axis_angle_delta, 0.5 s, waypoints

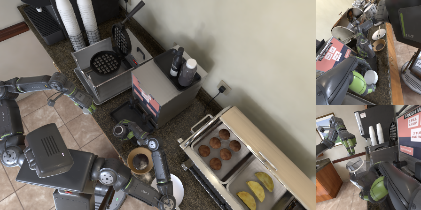R 268 -204 213, -20 82 -54, 90 37 22, 57, tips 16 10 124, 22 80 125, 4 83 125, -13 85 122, -28 82 109. L 335 -14 289, 0 0 -100, 21 98 0, 40, tips 15 -18 124, 24 -73 125, 7 -73 125, -10 -42 57, -22 -41 52. Camera -59 -375 1285, 45 -1 -90, 15 -98 9

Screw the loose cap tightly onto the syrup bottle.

right position: 5.0 7.1 -1.9; rotation: 0.85 0.22 -0.47 15.8; gripper: 4.2; thumb: 0.2 4.7 -1.4; index: -0.1 -2.6 -0.5; middle: 0.0 -1.5 -0.3; ring: 0.0 -0.6 0.0; little: 0.1 -0.2 0.0
left position: -0.1 0.0 0.0; rotation: -0.94 -0.31 -0.11 0.1; gripper: 2.5; thumb: 0.1 -0.7 -0.1; index: -0.1 0.5 -0.1; middle: 0.0 0.2 -0.1; ring: 0.0 0.0 0.0; little: 0.1 0.0 0.0
